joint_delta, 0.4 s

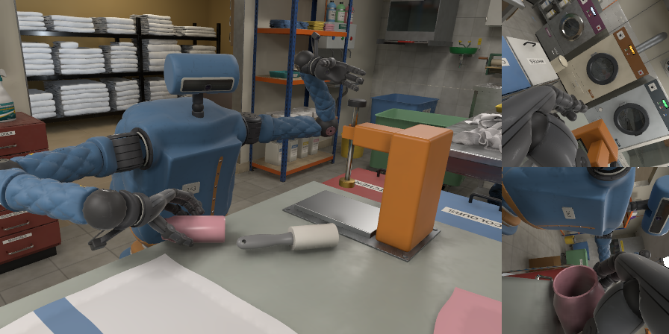R joints 125 81 -104 103 -19 78 49, 490 -289 33, 35 66 -66, -69 66 29, 56, tips 17 9 124, 27 81 125, 6 82 125, -15 78 121. L joints 99 61 -10 131 74 -91 142, 498 269 355, 61 -80 1, -77 -58 28, 96, tips 17 13 122, 29 -106 123, 6 -107 125, -18 -107 121. Torso joints 130. Camera 1100 -751 435, -65 69 -32, 72 69 4

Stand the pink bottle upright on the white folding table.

R510491508495499507529482t501517499i499491499m500493499r500497500
